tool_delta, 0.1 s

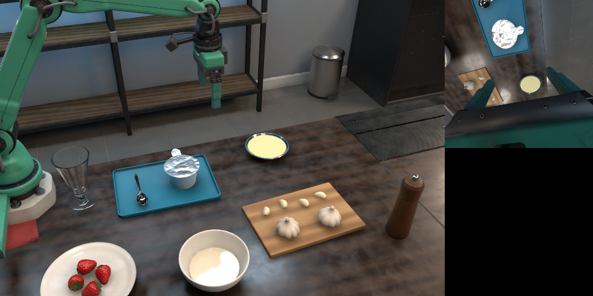R -37 551 966, 0 100 0, -31 0 95, 110. Camera 803, 0 60 80, 100 1 0

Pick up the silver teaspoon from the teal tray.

hold
